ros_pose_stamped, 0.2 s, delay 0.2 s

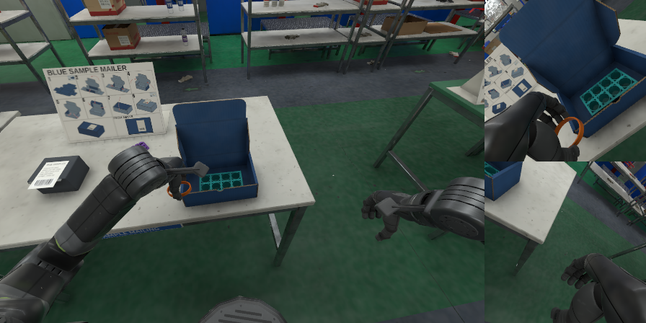R 345 -287 924, -17 -2 -99, 98 9 -17, 46, tips 15 16 124, 21 78 125, 4 78 126, -12 78 122, -27 79 109. L 385 224 940, 0 1 -100, -98 -21 0, 45, tips 15 -17 124, 21 -77 125, 4 -77 125, -12 -71 122, -28 -74 109. Base. Head 7 46. Camera 82 9 1404, 67 9 -74, 12 -99 0
right_pose: {position: {x: 0.3446, y: -0.2870, z: 0.9237}, orientation: {x: -0.673, y: -0.735, z: 0.064, w: 0.056}}
right_gripper: {position: 0.0463}
right_thumb: {thumb_x: 0.0147, thumb_y: 0.0164, thumb_z: 0.1245}
right_index: {index_x: 0.0210, index_y: 0.0776, index_z: 0.1254}
right_middle: {middle_x: 0.0040, middle_y: 0.0778, middle_z: 0.1258}
right_ring: {ring_x: -0.0125, ring_y: 0.0777, ring_z: 0.1217}
right_little: {little_x: -0.0274, little_y: 0.0793, little_z: 0.1095}
left_pose: {position: {x: 0.3846, y: 0.2235, z: 0.9401}, orientation: {x: -0.779, y: 0.627, z: 0.002, w: 0.001}}
left_gripper: {position: 0.0447}
left_thumb: {thumb_x: 0.0148, thumb_y: -0.0175, thumb_z: 0.1243}
left_index: {index_x: 0.0209, index_y: -0.0775, index_z: 0.1255}
left_middle: {middle_x: 0.0044, middle_y: -0.0768, middle_z: 0.1250}
left_ring: {ring_x: -0.0121, ring_y: -0.0713, ring_z: 0.1218}
left_little: {little_x: -0.0277, little_y: -0.0739, little_z: 0.1094}
base: {forward: 0.0000, left: 0.0000, turn_left: 0.000}
head: {pan: 0.125, tilt: 0.805}

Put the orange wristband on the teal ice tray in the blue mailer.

right_pose: {position: {x: 0.3449, y: -0.2877, z: 0.9232}, orientation: {x: -0.673, y: -0.735, z: 0.063, w: 0.055}}
right_gripper: {position: 0.0461}
right_thumb: {thumb_x: 0.0155, thumb_y: 0.0166, thumb_z: 0.1245}
right_index: {index_x: 0.0210, index_y: 0.0783, index_z: 0.1253}
right_middle: {middle_x: 0.0040, middle_y: 0.0780, middle_z: 0.1259}
right_ring: {ring_x: -0.0125, ring_y: 0.0779, ring_z: 0.1217}
right_little: {little_x: -0.0274, little_y: 0.0794, little_z: 0.1095}
left_pose: {position: {x: 0.4219, y: 0.1324, z: 0.9295}, orientation: {x: -0.799, y: 0.601, z: 0.000, w: -0.001}}
left_gripper: {position: 0.0433}
left_thumb: {thumb_x: 0.0146, thumb_y: -0.0181, thumb_z: 0.1242}
left_index: {index_x: 0.0209, index_y: -0.0765, index_z: 0.1254}
left_middle: {middle_x: 0.0044, middle_y: -0.0767, middle_z: 0.1250}
left_ring: {ring_x: -0.0121, ring_y: -0.0712, ring_z: 0.1218}
left_little: {little_x: -0.0277, little_y: -0.0737, little_z: 0.1094}
base: {forward: 0.0002, left: 0.0001, turn_left: 0.000}
